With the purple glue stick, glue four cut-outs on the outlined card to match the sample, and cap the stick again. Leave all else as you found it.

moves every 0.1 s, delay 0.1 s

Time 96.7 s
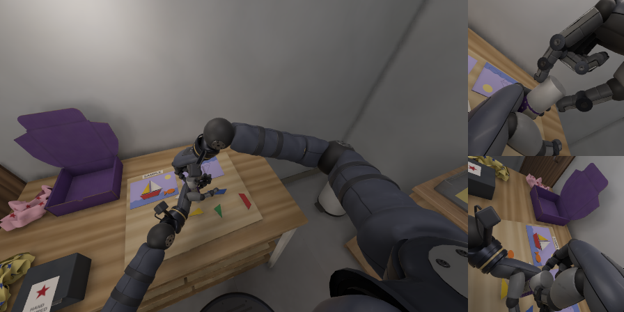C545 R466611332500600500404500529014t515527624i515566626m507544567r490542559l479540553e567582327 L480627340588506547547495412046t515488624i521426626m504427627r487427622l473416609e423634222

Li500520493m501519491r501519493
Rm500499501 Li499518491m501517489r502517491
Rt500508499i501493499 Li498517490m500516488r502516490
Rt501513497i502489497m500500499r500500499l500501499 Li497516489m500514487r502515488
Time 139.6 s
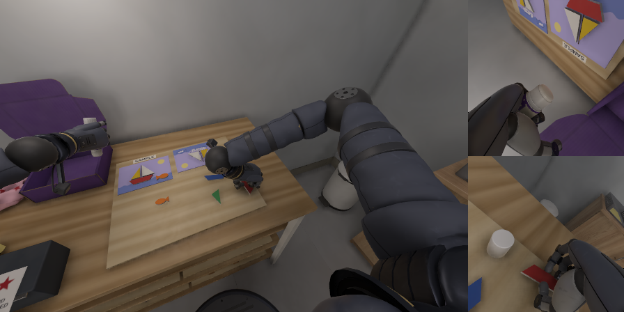C545 R512629341500600500589500546008t518529607i519561609m506544570r490540562l479539556e562550332 L384590361435532569424472442009t515488624i519463568m505465567r491468562l472415609e367553242

R489459510500491500500e496466496
R478463521500482500500e488461495
R467472531500474500500e485472496
R460483538500467500500
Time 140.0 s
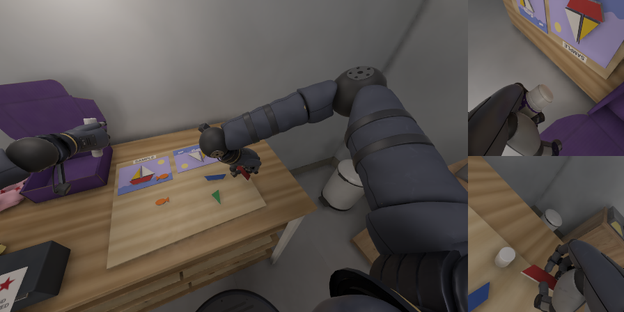C545 R507615345500600500581500559008t518529607i518562609m506544568r490541561l478540555e561538331 L384591361435531569424472442009t515488624i519463568m505465567r491468562l472415609e367554242

R457490542500464500500
R456497543500463500500
R455500543501462501500
R455502542501462501500
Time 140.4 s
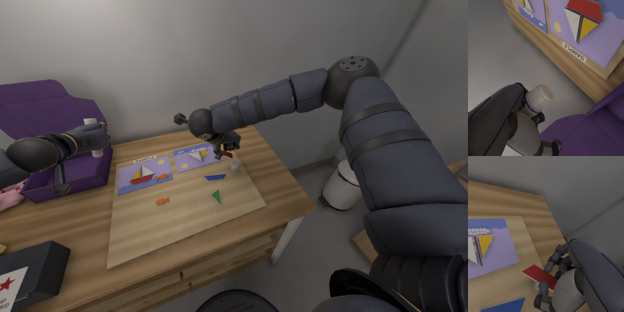C545 R490610362501600499543501590008t518529607i519562609m506544568r490541561l478540555e555536331 L384591361435532569424472442009t515488624i519463568m505465567r491468562l472415609e367554242

R455505542500463501500
R457512541500464501500e482520503
R460519538501467501500e479524502
R470530530501474501500e480529501
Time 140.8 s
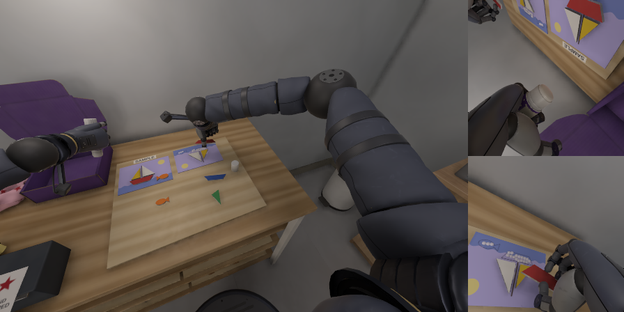C545 R471612380501600499489502599008t518529607i519562609m506544568r490541561l478540555e548542332 L384591361435532569424472442009t515488624i519463568m505465567r491468562l472415609e367554242

R480539520501483502500e484531500
R490537510501491502500
R497527503
R500515499
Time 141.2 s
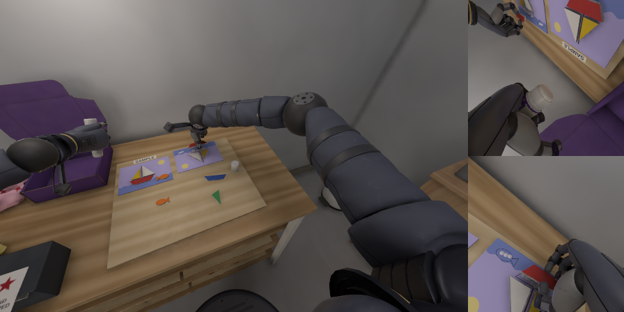C545 R461626390501600500462500593008t518529607i519562609m506544568r490541561l478540555e540554332 L385591361435532569424472442009t515488624i519463568m505465567r491468562l472415609e367554242

R501505499500500500500
hold
hold
R501504500500502501500
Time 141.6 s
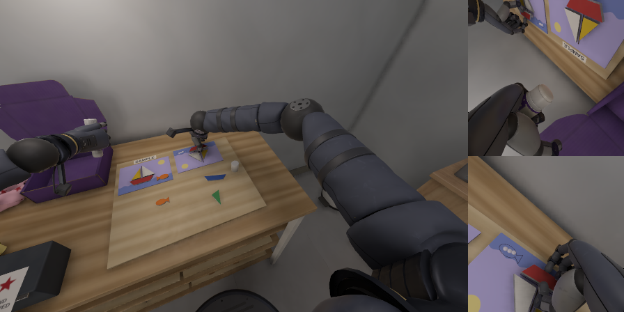C545 R461629390501600500462500592008t518529607i519562609m506544568r490541561l478540555e540556332 L384591361435532569424472442009t515488624i519463568m505465567r491468562l472415609e367554242

R502506501500503502500
R501507501
R500505500500501501500
R500504500
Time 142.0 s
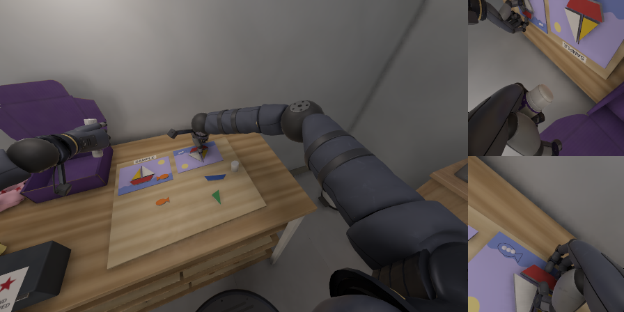C545 R462631390499600500464500593008t518529607i519562609m506544568r490541561l478540555e540558332 L384591361435532569424472442009t515488624i519463568m505465567r491468562l472415609e367554242

hold
R500503500
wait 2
R500502500t500501499i500497498
R500500500t500499500i500499500
R500497500t500498500i500501500
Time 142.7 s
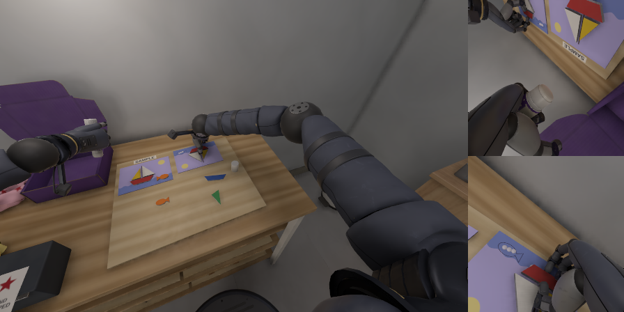C545 R462632390498600500465499594008t518529607i518562609m506544568r490541561l478540555e540558332 L384591361435531569424472442009t515488624i519463568m505465567r491468562l472415609e367554242

R500494499t500497500i500503500
R498490493t499495500i499508500m500500501r500500501l500500501
R495488484t499491501i499512499m500500503r500500502l500499502
R490487470t499494500i498509499m500500505l501499503e501484500
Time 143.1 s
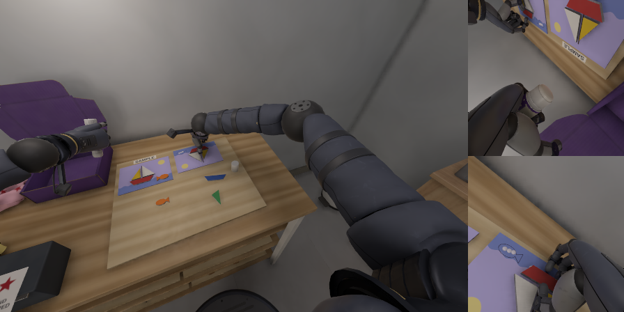C545 R462631390498600500465500594012t518527607i518564609m506544568r490541561l478540555e541557332 L384591361435532569424472442009t515488624i519463568m505465567r491468562l472415609e367554242

R485487457i499504499r500500502l501499503e499481499
R482489448500500499500t500500499m500500503r500500502
R480492444r500500502
R480496442r500500502l500500501
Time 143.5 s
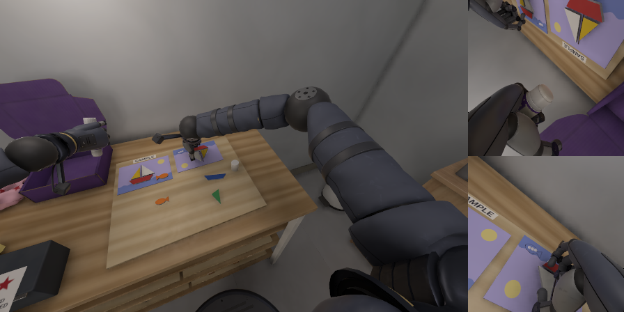C545 R456624372498600500465499594023t517520607i517574608m506544573r490540564l479539558e540549332 L384590361435532569424472442009t515488624i519463568m505465567r491468562l472415609e367553242

R480499442e481494496
R480501443e475493494
R480503443
R481507446499499499500
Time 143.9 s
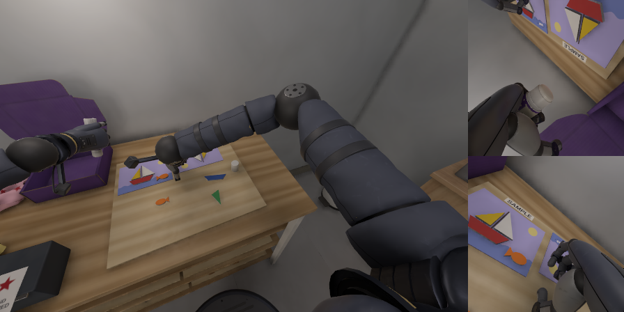C545 R447624348499600500465499594023t517520607i517574608m506543574r490540566l478539559e532547330 L384591361435532569424472442009t515488624i519463568m505465567r491468562l472415609e367554242

R483510451
R487510464500500499500
R492509477
R496505489e494510498
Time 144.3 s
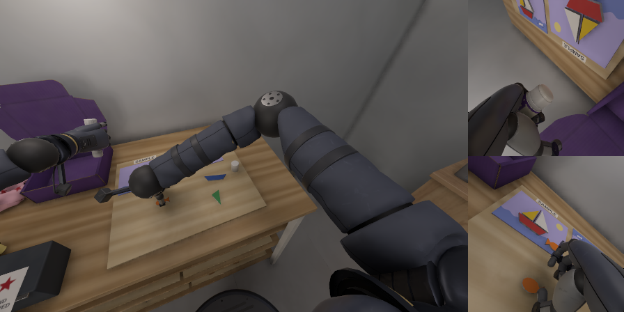C545 R440627328500600500464500593023t517520607i517574608m506543574r490540566l478539559e521550327 L384591361435532569424472442009t515488624i519463568m505465567r491468562l472415609e367554242

Re499506500
hold
R501500501
R501502500t500505500i500496500
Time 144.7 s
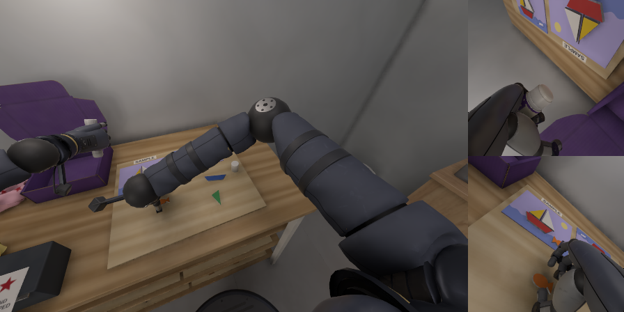C545 R439629325500600500464500593023t517520607i517574608m506543574r490540566l478539559e520553326 L384591361435532569424472442009t515488624i519463568m505465567r491468562l472415609e367554242

R501506500i500495500e503511502
R501511501t500505500i500495500e505520502
R501511501500499500500i501495500e503518501
R501507500i501495500e501509500
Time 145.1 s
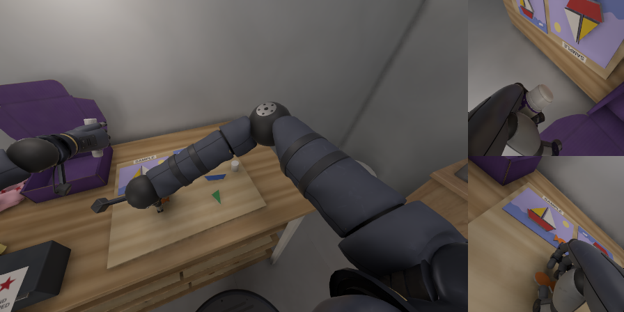C545 R439631325500600500464500593016t517525607i517569608m506543574r490540566l478539559e521556327 L385591361435532569424472442009t515488624i519463568m505465567r491468562l472415609e367554242

Rt501501500i501495500e500501500
R501502499t501502500i501495500
Rt500503500i500495500
R500500500t500504500i500495500
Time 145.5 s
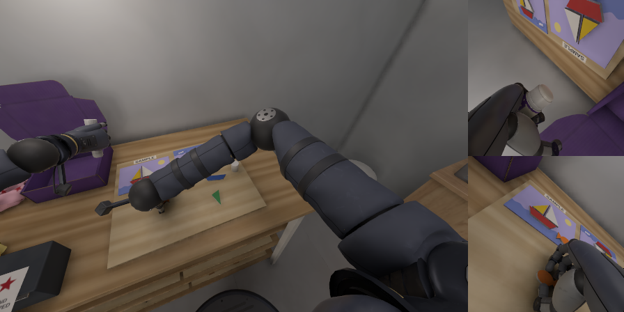C545 R439633325500600500463500593011t518527607i518563608m506543574r490540566l478539559e521559327 L384591361435532569424472442009t515488624i519463568m505465567r491468562l472415609e367554242

Rt500500499i500499500
Rt500502498i500498498m500500499r500500499l501500499
Rm500500497r500500497l501500498
R500500500t500503499i500497499l501500497
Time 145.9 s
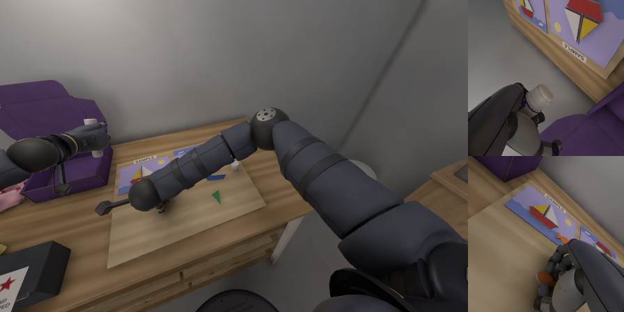C545 R439633325500600500463500593009t517528606i518561608m506543574r490540566l479539559e521559327 L384591361435532569424472442009t515488624i519463568m505465567r491468562l472415609e367554242

R500498500m500500497r500500497
R500495501m500500497l500501498
R501491508i501496498r500501498
R501488518
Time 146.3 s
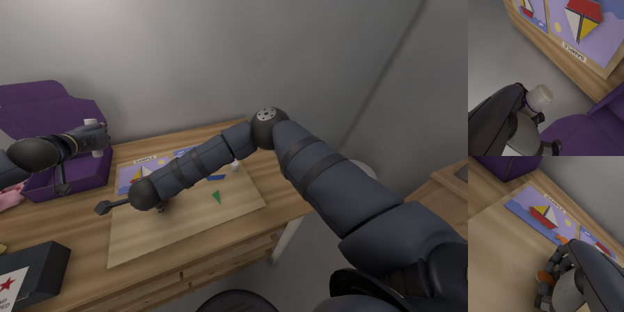C545 R439632325500600500463500593008t518530607i518562609m506544570r490540562l479539556e521558327 L384591361435532569424472442009t515488624i519463568m505465567r491468562l472415609e367554242

R502485535
R503484549e515491506
R503487559e515494504
R503492563e509497503
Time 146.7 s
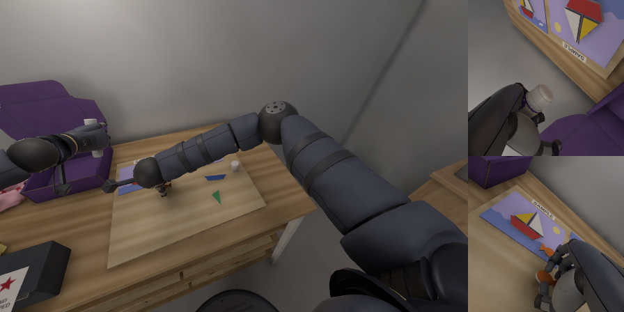C545 R440627339500600500463500593008t518529607i518562609m506544569r490541561l479540556e526555329 L384591361435532569424472442009t515488624i519463568m505465567r491468562l472415609e367554242

R503497564500499500500e506502502
R504499564e501506500
R504505562e493513498
R503510557e488518495
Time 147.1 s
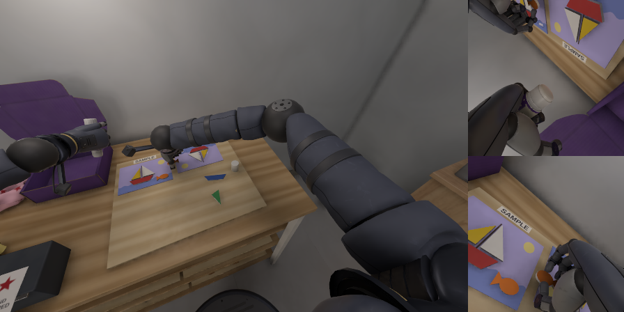C545 R441624366501600499463501593008t518529607i518562609m506544569r490541561l479540556e528556330 L385591361435532569424472442009t515488624i519463568m505465567r491468562l472415609e367554242

R502513541e487516494
R501512525
R500507511
hold
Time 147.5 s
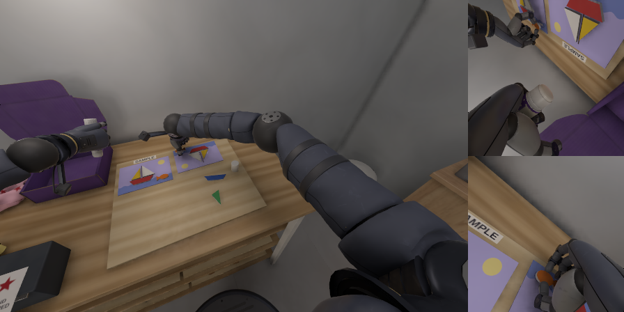C545 R442629384500600499463501593008t518529607i518562609m506544569r490541561l479540556e523562327 L384591361435532569424472442009t515488624i519463568m505465567r491468562l472415609e367554242

hold
hold
R500503499500501501500
R500505499500503501500
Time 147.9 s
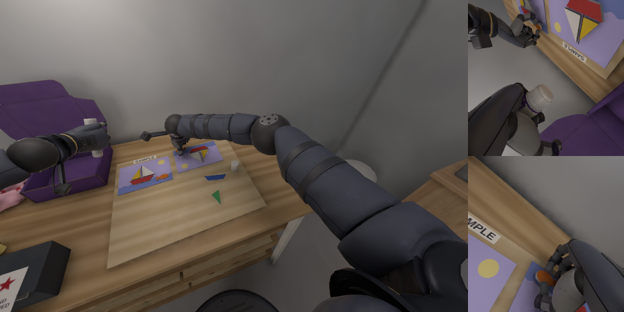C545 R442630385500600500463500593008t518529607i518562609m506544569r490541561l479540556e522563327 L384591361435532569424472442009t515488624i519463568m505465567r491468562l472415609e367554242

R500506500
R500505500
R500504499
R500503499
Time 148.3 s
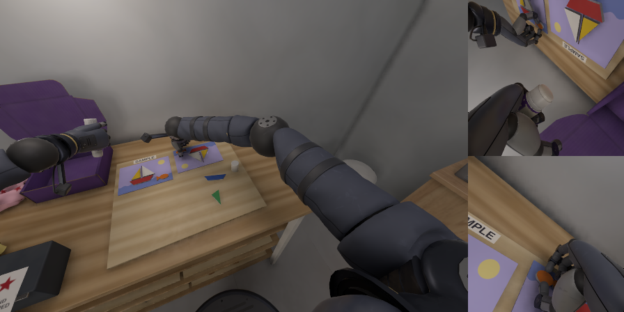C545 R442631385499600500465500594008t518529607i518562609m506544569r490541561l479540556e522564327 L384591361435532569424472442009t515488624i519463568m505465567r491468562l472415609e367554242

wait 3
R500501500t499500500i500498499
R500499500t500500501i500499500
R500496500t500498500i500502500
R501492500t500497500i500503500
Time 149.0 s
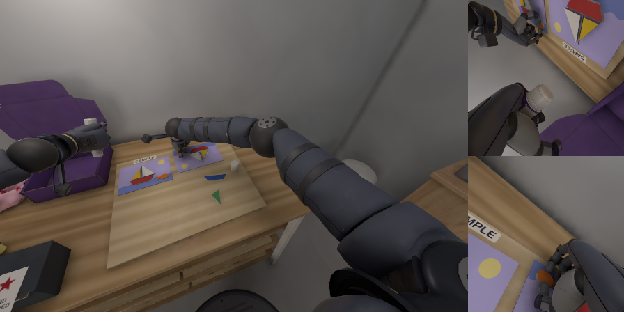C545 R442632385499600500465500594008t517529607i518562608m506544569r490541561l479540556e522564327 L384591361435532569424472442009t515488624i519463568m505465567r491468562l472415609e367554242

R501484500t499494501i499508500m500500501r500500501l500500501
R500479500t499491500i499512500m500500503r500500502l500500502
R500485500i499509499m500500504
R500494500i499505499m500500504r500500502l500500502
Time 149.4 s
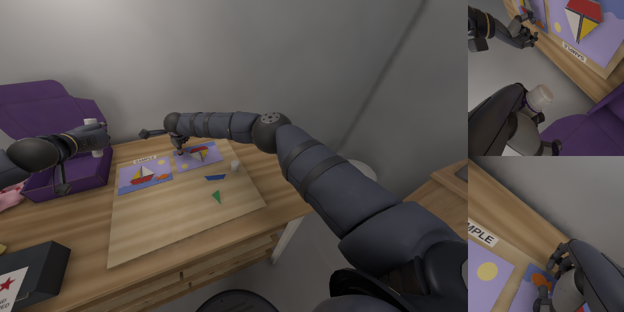C545 R442628385499600500465500594016t517525608i517567608m506543569r490541562l478540556e523561328 L384591361435532569424472442009t515488624i519463568m505465567r491468562l472415609e367554242

Rr500500502
hold
Rr500500502
R501496500r500499501l501499501e500493500 L500495500e500496500
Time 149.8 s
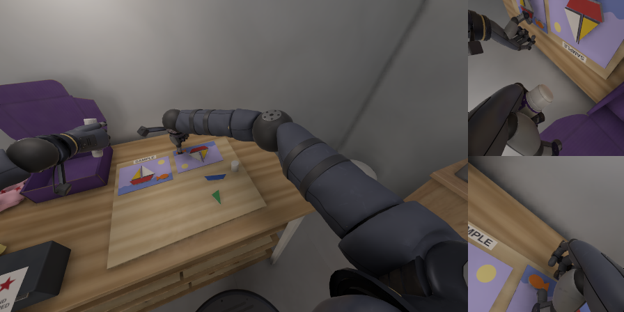C545 R442625385499600500465500594025t517519607i516575608m506543574r490541565l478540558e523560328 L384591361435532569424472442009t515488624i519463568m505465567r491468562l472415609e367554242

R501489500r500499501e500486500 L500488500e500488500
R500480500e500479500 L500480499e499480500
R500474499e501477500 L501475499e500477500
R500471499e501475500 L501472500e500475500
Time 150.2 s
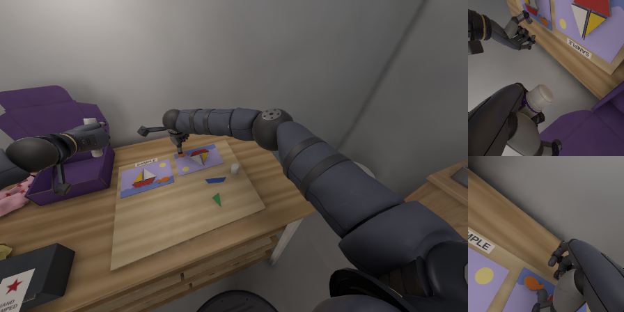C545 R442625385499600500465500594025t517519607i516575608m506543574r490540566l479539559e523561328 L384590361435532569424472442009t515488624i519463568m505465567r491468562l472415609e367555242

R500474500e501476500 L501474500e500476500
R500479500e501479500 L500478500e499478500
R500481500e500481500 L500480500e499481500
R500480500e501480500 L500480500e499479500
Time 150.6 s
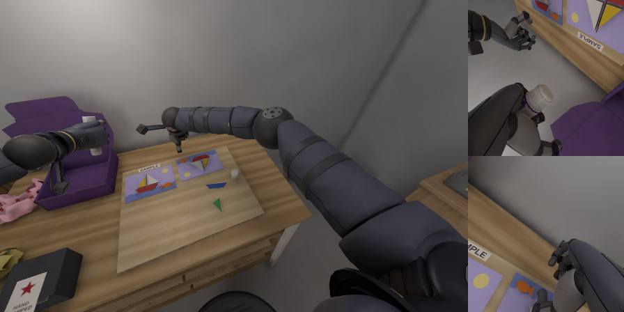C545 R442623385499600500465500594025t517519607i516575608m506543574r490540566l479539559e523559328 L385589361435532569424472442009t515488624i519463568m505465567r491468562l472415609e367553242

R501482500e500481500 L500482499e500481500
R500483499e500481500 L500482500e499481501
R500488500e499485499 L500488500e500484501
R500494500 L500494500
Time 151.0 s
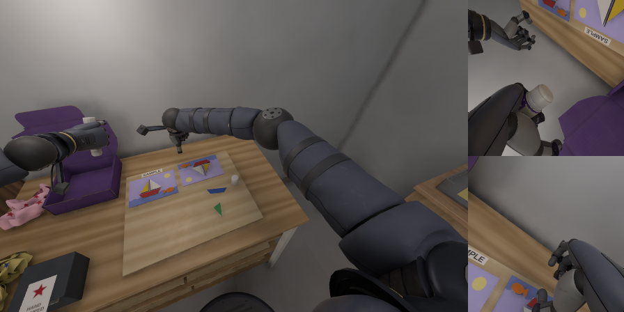C545 R442624385499600500465500594025t517519607i516575608m506543574r490540566l479539559e523560328 L384590361435532569424472442009t515488624i519463568m505465567r491468562l472415609e367554242

hold
hold
hold
hold
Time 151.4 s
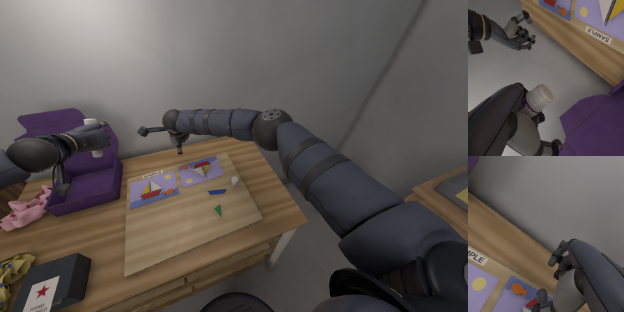C545 R442625385500600500465500594025t517519607i516575608m506543574r490540566l479539559e523560328 L384591361435532569424472442009t515488624i519463568m505465567r491468562l472415609e367554242

Ri500500501
Rt500498504i499504506
Rt501490513i498514515
Rt501479516i499524515
Rt500473511i500522509
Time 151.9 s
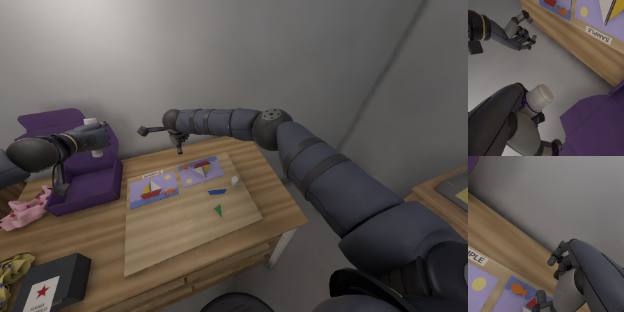C545 R442625385499600500465500594028t517517609i515578612m506543574r490540566l479539559e523560328 L384591361435532569424472442009t515488624i519463568m505465567r491468562l472415609e367554242

hold
Rt498490499i501506499
hold
hold
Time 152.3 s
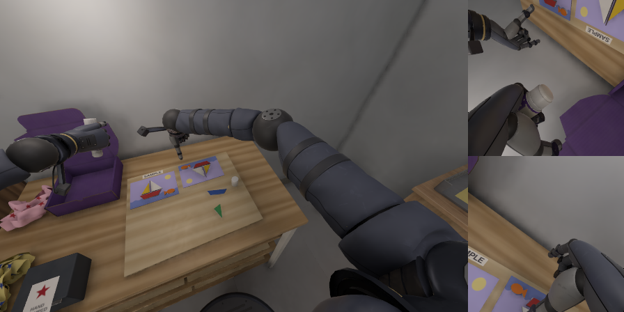C545 R442625385499600500465500594069t517489623i515603624m506543574r490540566l479539559e523560328 L384591361435532569424472442009t515488624i519463568m505465567r491468562l472415609e367554242

hold
hold
hold
R505497498500498500500t499506501i499494501 L505505499501499495500
R511495496500495500500t499516502i499483502 L510511497501497489500
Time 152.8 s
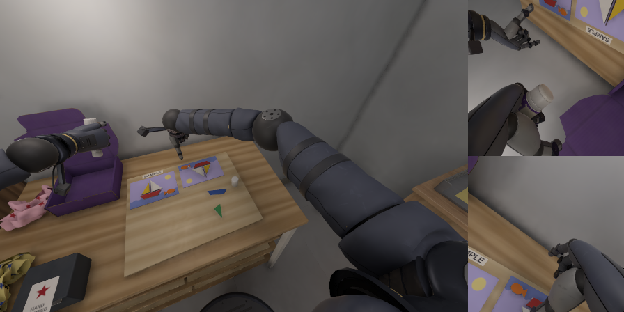C545 R443625385499600500465500594071t516488623i515605624m506543574r490540566l479539559e523560328 L385591361435532569424473441009t515488624i519463568m505465567r491468562l472415609e367554242

R522494492500490500500t500516501i500483501 L518520495502495481500
R531495488500486500500t500513500i500487500 L525527494504493474500
R537499486500483500500t500511500i500496500 L529533493505491470500
R539503484500481500500i500494500e554495506 L531533493505491469500e502523498
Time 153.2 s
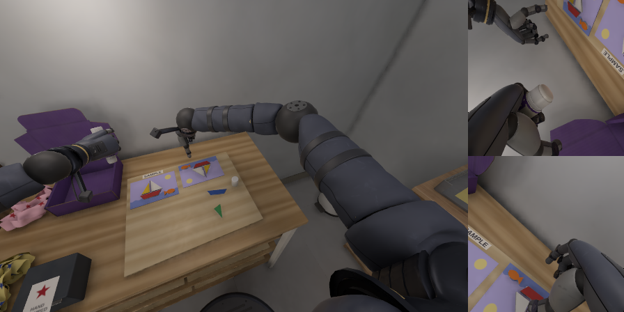C545 R451623382500600500453500588045t515505624i515587625m506543574r490540566l479539559e537557332 L392600359441546566424494436009t515488624i519463568m505465567r491468562l472415609e367562241

R540507483499480500500t501513499i501487499r500500499e553496502 L532533493505491468500e507540496
R540509484499480500500t500501500i500497500r500501500e550499499 L533532494505491467500e505532496
R540511484499481500500t501513499i501487499m500500499r500500499l500500499 L532534493504491467500e514554490
R540511484500481500500t500496500i500504500m500500501r500500501l500500501 L533529495505491468500e520561488
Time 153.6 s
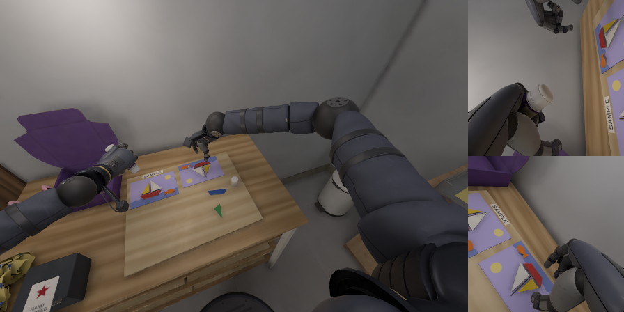C545 R469626374499600500428499569030t515516624i515578625m506543574r490540566l479539559e559556333 L407616356461567563442536427009t515488624i519463568m505465567r491468562l472415609e369576240

R539513484500481500500l500500501 L534534492504490466500
R538514484499481500500t499492500 L535530494505491467500
R538515485499482500500 L534527494504492468500
R538516486500482499500 L535524494503492468500
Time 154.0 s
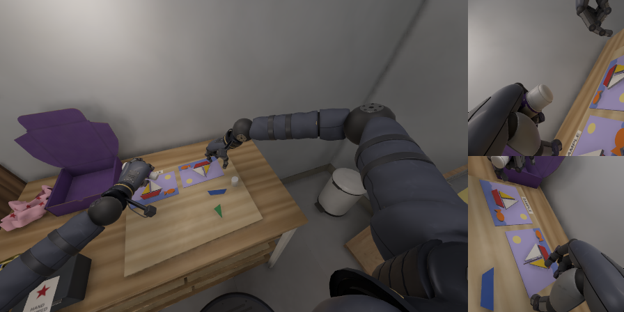C545 R486631367499600500411499546034t515513624i515581625m506543575r490540567l479539560e577558330 L423630353488576564476561424009t515488624i519463568m505465567r491468562l472415609e379601235

R535518486500483499500 L535517494500495467500
R530518488500485500500 L537510493498498467500
R522516491500489500500 L537504493496500467500e518517495
R513512495500493500500 L538501492495501467500
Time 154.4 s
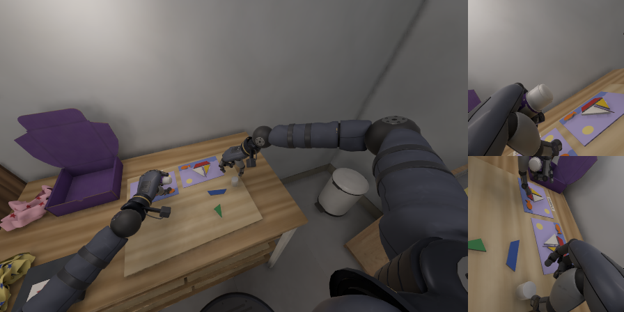C545 R500639362499600500403499525035t515512624i515581625m506543575r490540567l479539560e589563324 L440636350521574563512562423009t515488624i519463568m505465567r491468562l472415609e393617230

R506507498 L537498492494502467500
L536496491494503467500
L535495492494503467500
L535495492495503467500
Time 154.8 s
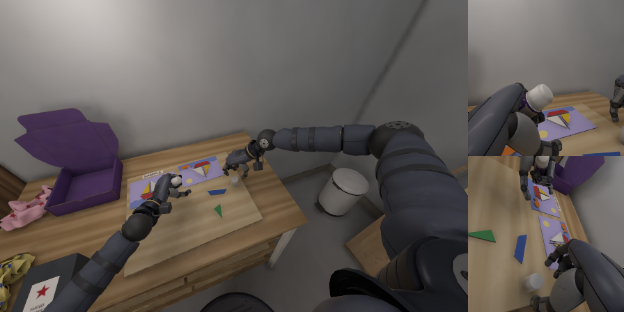C545 R502641361499600500402499521035t515512624i515581625m506543575r490540567l479539560e592565323 L457634346557560556536543417009t515488624i519463568m505465567r491468562l472415609e400623228

L534493492495502467500
L533493492494502467500
L531492492494503468500
L528492493495502471500
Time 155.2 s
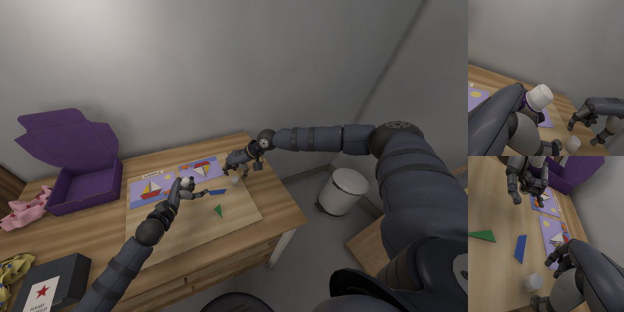C545 R502641361499600500402499521035t515512624i515581625m506543575r490540567l479539560e592565323 L471631343579534551547518414009t515488624i519463568m505465567r491468562l472415609e410629226

L521494495497501478500
L513496496498501485500
L506498498499501492500
hold
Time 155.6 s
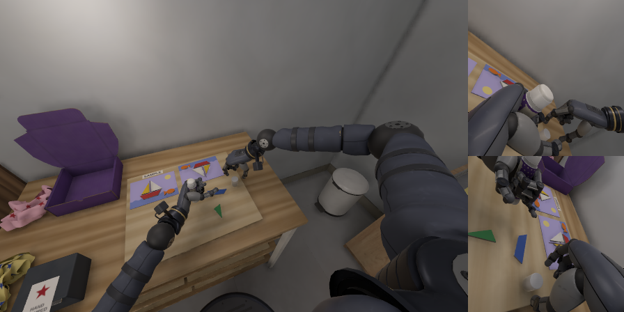C545 R502641361499600500402499521035t515512624i515581625m506543575r490540567l479539560e591565323 L480627341588506547548496412009t515488624i519463568m505465567r491468562l472415609e417632224

hold
hold
R499509499500499499500t500509500i500491500
R498519499t500513500i500488500e492507503
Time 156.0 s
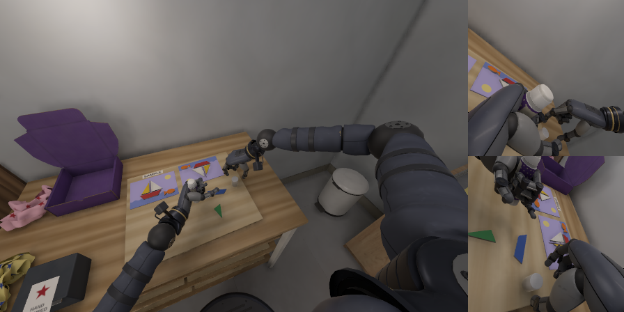C545 R502641361499600500402499521034t515512624i515581625m506543575r490540567l479539560e592565323 L480627340588506547547496412009t515488624i519463568m505465567r491468562l472415609e417632224

R498521500t500512500i500489500e492507503
R499516500500499500500t501500500i500499500r500500499
R500511500t501511498i501489498m500500498r500500498l500500498
R500505500t500501500i500498500m499500500r500500499l500500499
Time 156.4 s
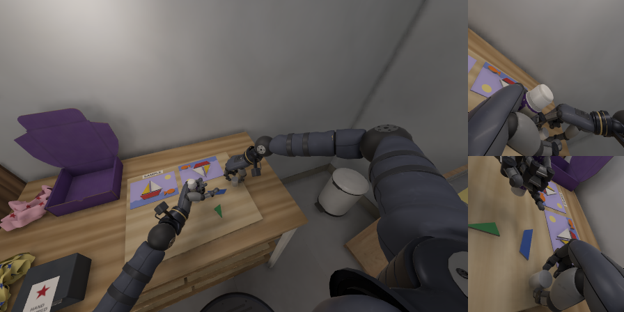C545 R502650361501600500402501520019t515523624i515570625m506543575r490540566l479539560e589568323 L481627340588506547547496412009t515488624i519463568m505465567r491468562l472415609e418632224

R500501500t499502501i499498501
Rt501514496i502486496m500500499
Rt503533487i505468487m501500497r500500497l501500498
Rt505542479i507460478
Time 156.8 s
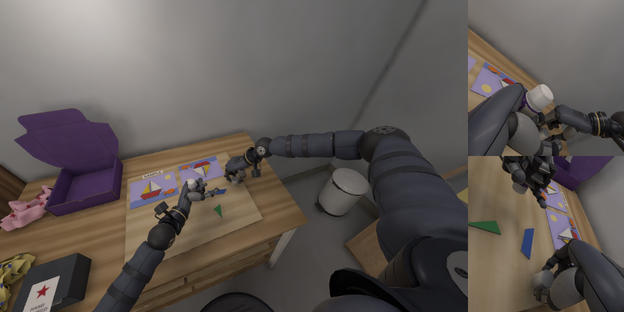C545 R502650361500600500402500520012t515527624i516566625m506543573r490540565l478539559e589569324 L480627340588506547547496412009t515488624i519463568m505465567r491468562l472415609e417632224

R500500500t505538482i506464481m500500497r500500497l501501497
R500499500i506462481m500500497r500500497
R500496500t505533486i505466484m500500497l500500498
R500490500t504527490i504472489m500500497r500500497l500500498
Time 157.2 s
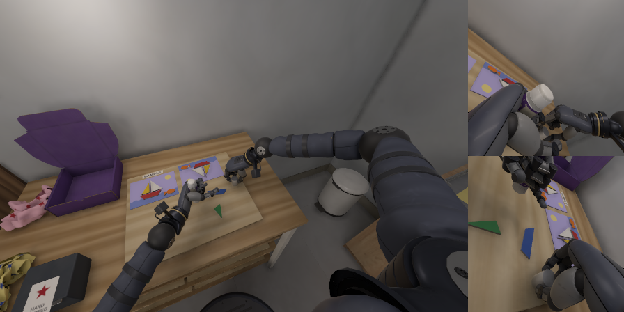C545 R502650361500600500402500520010t514530623i516566625m507543569r490540561l479540556e589569324 L480627340588506547547496412009t515488624i519463568m505465567r491468562l472415609e417632224

R499477499t504521493i503477492m500500497l500500498
R498465498t503516496i503483495m500500497r500501497l500501498
R496457497499501501500t501511497i502487497m500500497l500501498e507479499
R494454495t501509498i501491498l500501498e506477499
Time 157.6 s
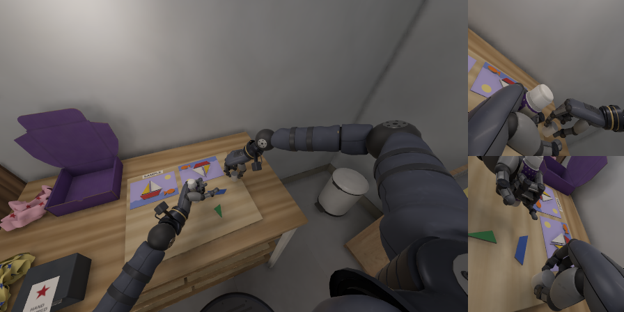C545 R501639360500600500402500520011t516528624i516565625m507543565r490541558l479541553e591565323 L480627340588506547547496412009t515488624i519463568m505465567r491468562l472415609e417632224

R492454492499501501500t501507498i501492498m500501498r499501499e505477499
R488455488499501501500t501506498i501493498l500501499
R484457485498501502500t501508498i501491498m500501499r500501499 L500499500
R480460482498502503500t500513497i501488497r500502499
